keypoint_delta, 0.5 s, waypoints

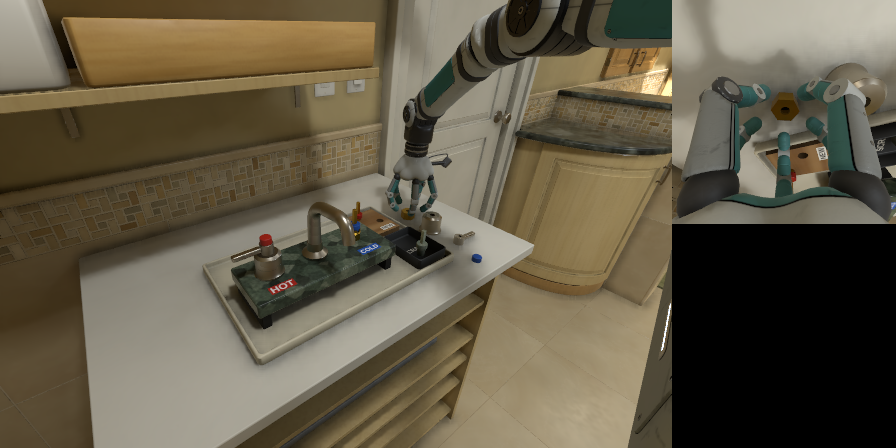R 208 430 840, 0 100 0, -62 0 -78, 61, tips 0 -38 147, 36 -12 146, 22 31 146, -23 31 146, -36 -12 146. Base. Camera 469, 0 51 86, 100 0 0

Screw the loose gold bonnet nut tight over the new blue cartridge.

R497520499490500488511500514t500510500i493502500m495493500r505493500l507503500
